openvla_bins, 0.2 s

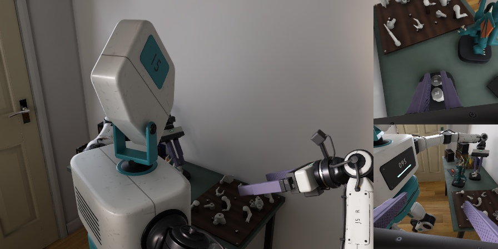R 187 155 856, -70 25 67, 67 -11 73, 128. L -32 179 1516, 34 93 -15, -80 20 -57, 22. Camera 1533, -1 -93 -37

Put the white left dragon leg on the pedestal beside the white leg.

128 128 128 128 128 128 255 128 131 129 128 128 128 1
